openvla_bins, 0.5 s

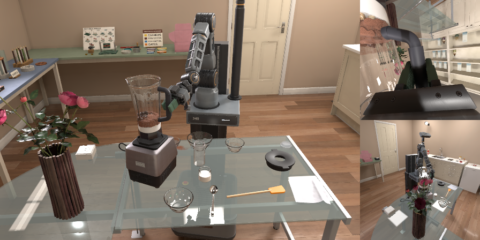R -54 -59 1272, -55 71 -44, 80 29 -53, 27. Base. Camera 927, -3 -89 -45

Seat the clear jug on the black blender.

128 134 126 128 128 128 0 128 128 128
